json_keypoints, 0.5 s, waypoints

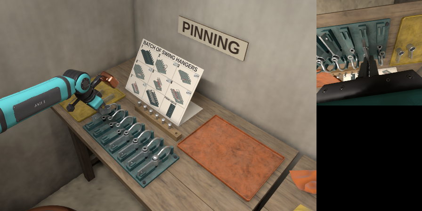R 512 226 128, 34 10 -93, -28 96 0, 4. Base. Camera 258 -609 900, 42 62 -66, 83 -56 0
{"arm": {"points": [471.3, 213.8, 240.5, 515.7, 213.8, 128.3, 508.9, 237.3, 128.3]}, "base": [0.0, 0.0, 0.000]}

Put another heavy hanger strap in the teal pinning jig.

{"arm": {"points": [432.9, 138.4, 192.7, 479.0, 136.1, 81.5, 475.6, 155.8, 81.5]}, "base": [0.0, -0.1, 0.000]}
